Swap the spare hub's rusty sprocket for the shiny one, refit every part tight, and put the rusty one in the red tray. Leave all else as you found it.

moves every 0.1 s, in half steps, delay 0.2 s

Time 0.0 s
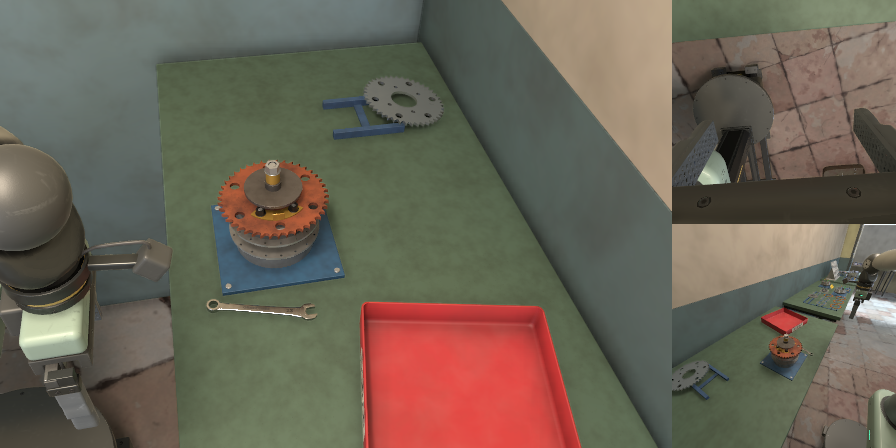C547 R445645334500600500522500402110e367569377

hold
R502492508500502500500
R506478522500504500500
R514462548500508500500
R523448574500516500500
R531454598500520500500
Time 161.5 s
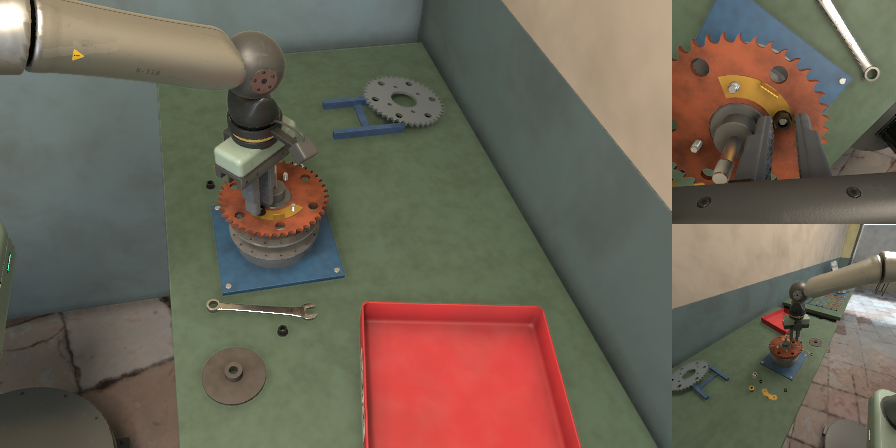C547 R479667413500600500425500434017e401581379

R500500500500608500500
R500500502500608500500
R500500500500608500500e494494518
R500500500500608500500
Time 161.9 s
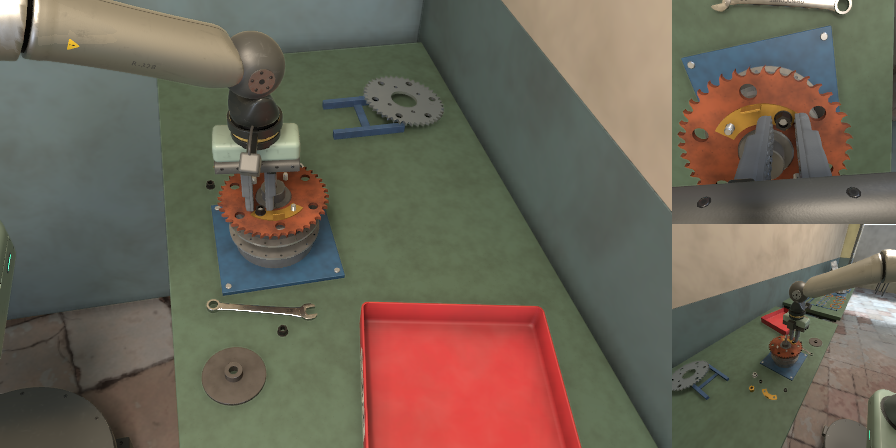C547 R479667413500600500401500510017e399579384

R500504500500592500500
R500512500498564500500
R500514498498536500500
R500508500500514500500
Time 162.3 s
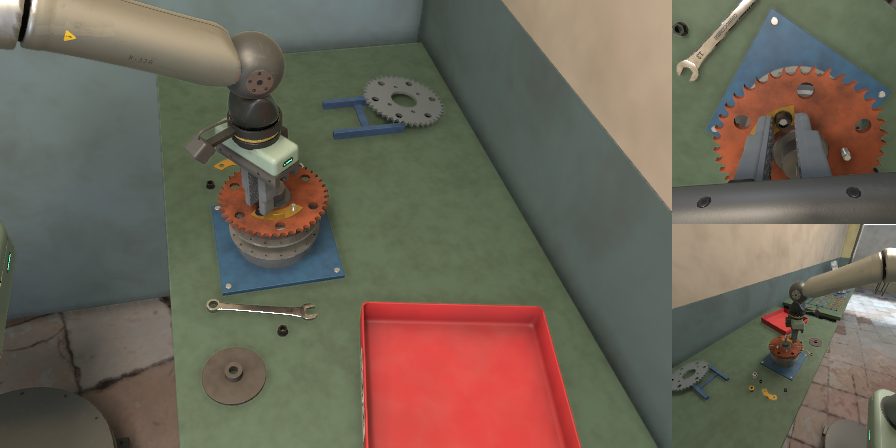C547 R479668413500600500432500574017e398579387

hold
hold
R500500500500500500483
hold
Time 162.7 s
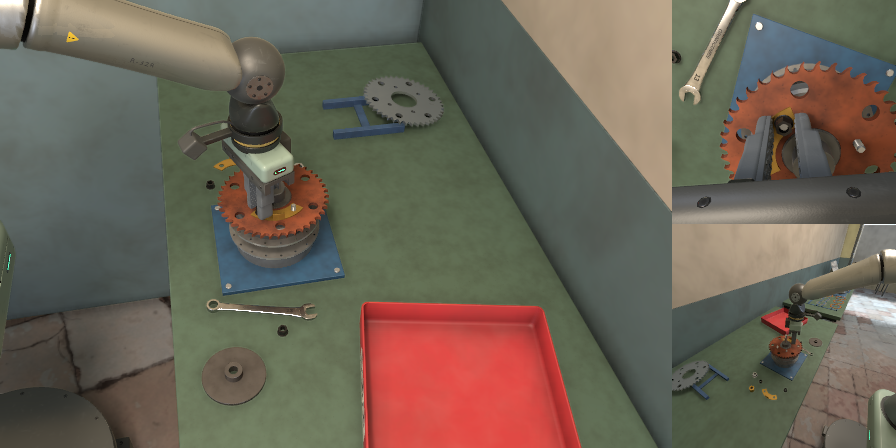C547 R479669413500600500441500581017e399579388

hold
hold
R500500500500490500500
R500500500500472500500
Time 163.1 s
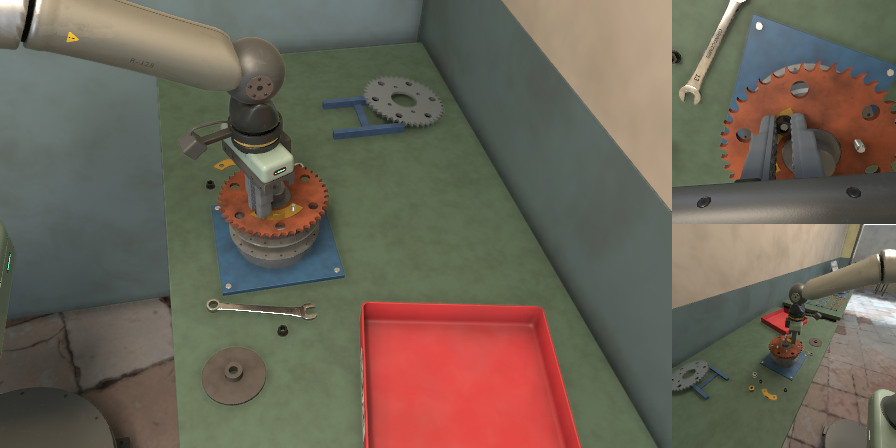C547 R479669413500600500441500581011e399579388

R500500500500446500500e504502484
R500500500500416500500
R500500500500398500500
R500500500500394500500
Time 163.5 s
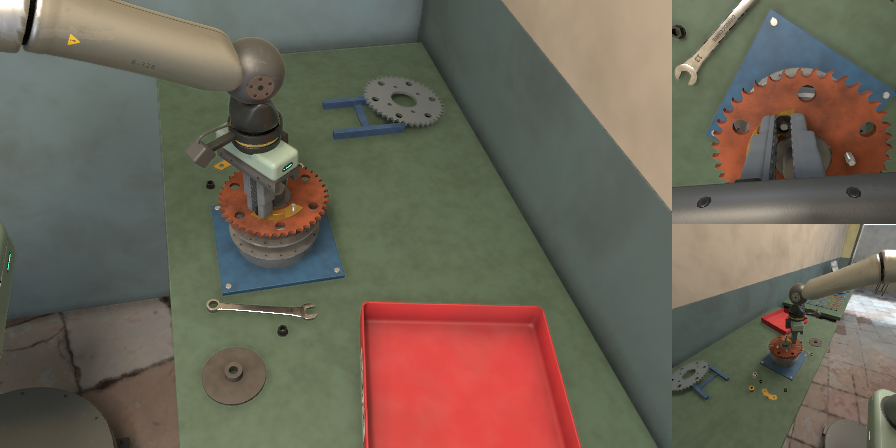C547 R479669413500600500414500551011e399579385

R500500500500394500500e506506476
R500500500500392500500
R500500500500392500500
R498500500500392500500e508508472
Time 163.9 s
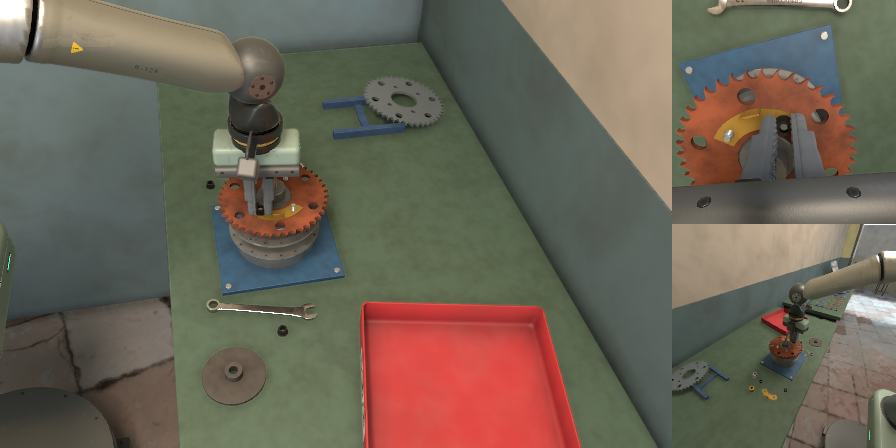C547 R480669413500600500404500473011e401580380

R498500500500392500500
R498500500500392500500
R498500500500392500500
R498500500500392500500e514516468
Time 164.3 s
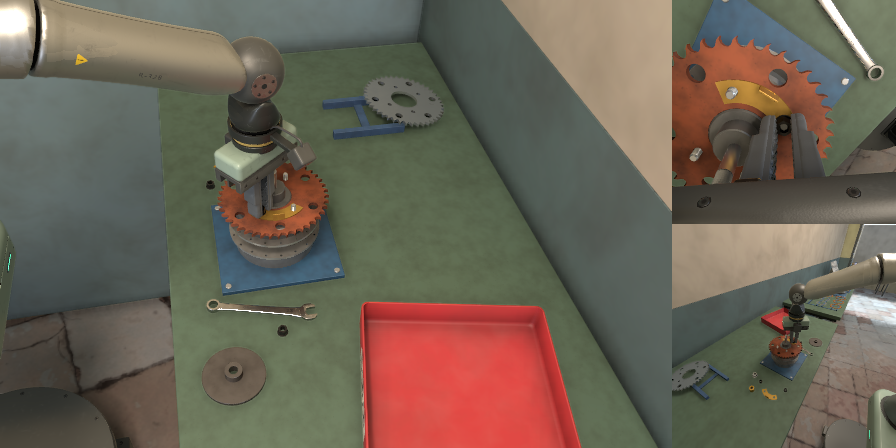C547 R480669413500600500454500411011e402582375

R498500500500392502500
R498500500500392502500
R498500500500394500500e516520466
R498500500500394500500
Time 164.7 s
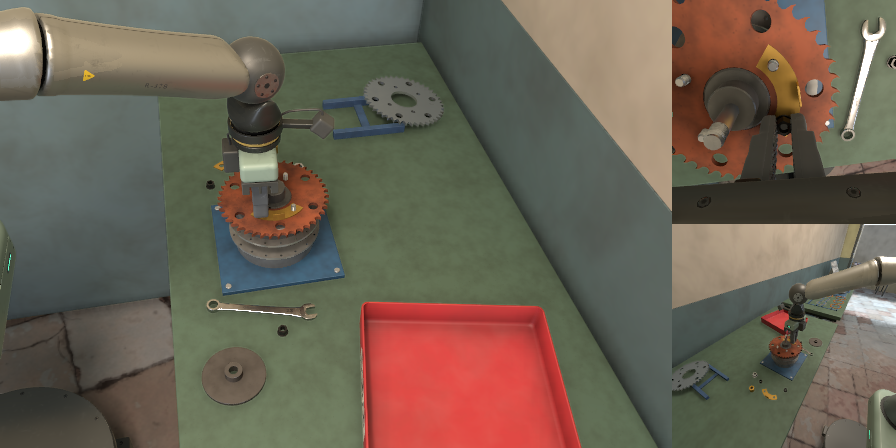C547 R480669413500600500534500406011e405586368

R498500500500392500500
R498500500500392500500e520528464
R498500500500392500500
R500500500500392500500
